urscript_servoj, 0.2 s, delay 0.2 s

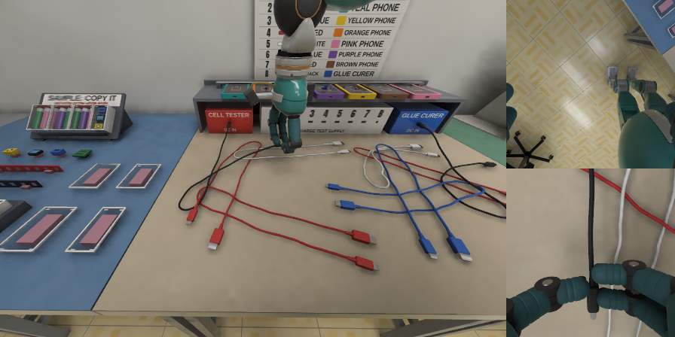R joints 61 86 -74 121 81 -69 84, 347 -343 49, -1 -1 -100, 84 -55 0, 3, tips 0 -10 129, 12 9 129, -12 12 130. L joints -3 145 30 86 -36 101 -69, 346 330 490, 0 0 -100, 0 -100 0, 126, tips 0 75 145, 12 -74 147, -12 -74 147. Torso joints 486. Base. Head -46 39. Camera 168 -61 254, 54 -56 -63, -72 -70 0
servoj([1.0607, 1.4988, -1.2842, 2.1062, 1.4171, -1.1985, 1.4642]) # right
rq_move(249) # right
set_thumb([0.000, -0.010, 0.129]) # right
set_index([0.012, 0.009, 0.129]) # right
set_middle([-0.012, 0.012, 0.130]) # right
servoj([-0.0518, 2.5308, 0.5170, 1.4986, -0.6260, 1.7594, -1.2078]) # left
rq_move(0) # left
set_thumb([0.000, 0.075, 0.145]) # left
set_index([0.012, -0.074, 0.147]) # left
set_middle([-0.012, -0.074, 0.147]) # left
set_torso([0.486])
set_base([0.000, 0.000, 0.0000])
set_head([-0.8005, 0.6823])

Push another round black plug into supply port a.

servoj([1.1271, 1.5038, -1.3103, 2.0353, 1.4712, -1.2123, 0.8602]) # right
rq_move(255) # right
set_thumb([0.000, 0.005, 0.118]) # right
set_index([0.012, -0.001, 0.123]) # right
set_middle([-0.012, -0.002, 0.123]) # right
servoj([-0.0404, 2.5276, 0.5172, 1.4990, -0.6276, 1.7644, -1.2048]) # left
set_torso([0.485])
set_head([-0.7982, 0.6823])
